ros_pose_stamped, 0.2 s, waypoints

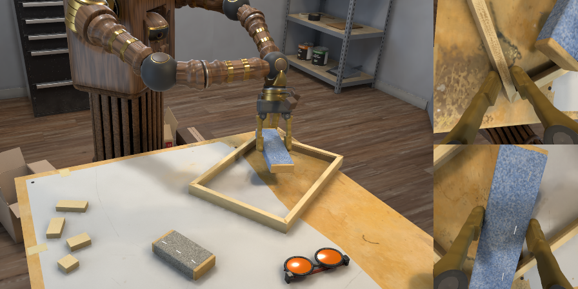R 604 -278 73, 14 -33 -93, -91 -41 0, 59. L 563 -124 29, 9 -46 -88, -31 -86 42, 16. Camera 761 -1286 602, -26 84 -47, 95 32 4
right_pose: {position: {x: 0.6035, y: -0.2779, z: 0.0730}, orientation: {x: 0.827, y: -0.532, z: 0.153, w: 0.101}}
right_gripper: {position: 0.0588}
left_pose: {position: {x: 0.5633, y: -0.1241, z: 0.0291}, orientation: {x: 0.960, y: -0.140, z: 0.081, w: 0.229}}
left_gripper: {position: 0.0156}

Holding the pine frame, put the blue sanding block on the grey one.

right_pose: {position: {x: 0.5989, y: -0.3264, z: 0.1141}, orientation: {x: 0.858, y: -0.479, z: 0.159, w: 0.092}}
right_gripper: {position: 0.0493}
left_pose: {position: {x: 0.5631, y: -0.1241, z: 0.0293}, orientation: {x: 0.960, y: -0.139, z: 0.080, w: 0.231}}
left_gripper: {position: 0.0120}
